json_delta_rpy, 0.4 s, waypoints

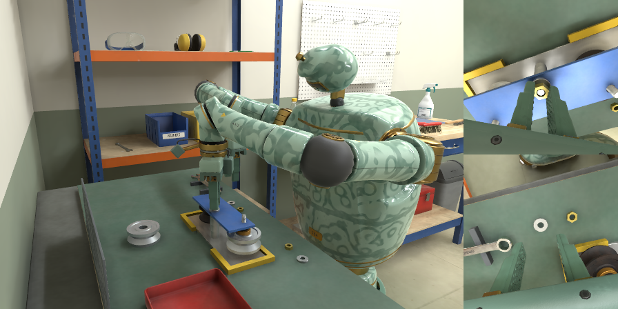R 359 -163 115, -1 1 -100, 2 100 1, 40. L 496 11 118, -1 0 -100, -56 -83 0, 16. Base. Camera 822 716 446, -45 -85 -26, -88 47 0

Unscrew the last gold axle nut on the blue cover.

{"right": {"position": {"x": 0.4, "y": -0.3, "z": 0.1}}, "left": {"position": {"x": 1.8, "y": 1.3, "z": 0.5}, "rotation": {"roll": 0.3, "pitch": -0.7, "yaw": 57.3}, "grip": 0.00}, "base": {"forward": 0.1, "left": 0.0, "turn_left": 0.0}}
